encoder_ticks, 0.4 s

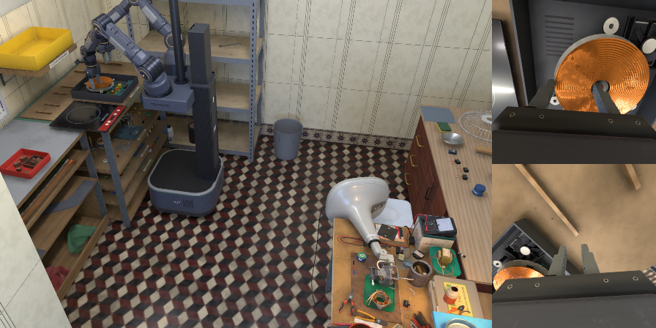R joints -1 46 -3 81 -22 54 46, 553 -222 121, 0 0 -100, -56 -83 0, 25. L joints -25 59 -9 81 -16 48 31, 526 27 79, 0 0 -100, 1 -100 0, 66. Torso joints 558. Base. Camera -831 2178 1316, 14 -77 -62, -98 -19 1
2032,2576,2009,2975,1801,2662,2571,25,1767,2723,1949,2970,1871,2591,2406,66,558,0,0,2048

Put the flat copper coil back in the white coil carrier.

2032,2577,2009,2974,1801,2662,2571,25,1766,2730,1948,2965,1871,2591,2407,76,558,0,0,2048
